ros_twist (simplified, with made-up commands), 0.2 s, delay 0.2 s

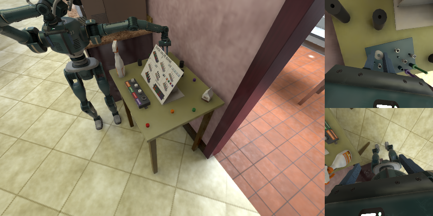R 288 17 381, 0 0 -100, 0 -100 0, 110. L 173 787 84, 35 -7 -93, -21 -98 -1, 23. Base. Camera 1412 316 907, -59 21 -78, 33 94 1

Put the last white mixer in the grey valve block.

right_twist: {linear: {x: 0.000, y: 0.000, z: 0.000}, angular: {x: 0.00, y: 0.00, z: 0.00}}
right_gripper: {position: 0.110}
left_twist: {linear: {x: 0.027, y: -0.228, z: 0.076}, angular: {x: 0.00, y: 0.00, z: 0.15}}
left_gripper: {position: 0.018}
cmd_vel: {linear: {x: 0.000, y: 0.000}, angular: {z: 0.00}}
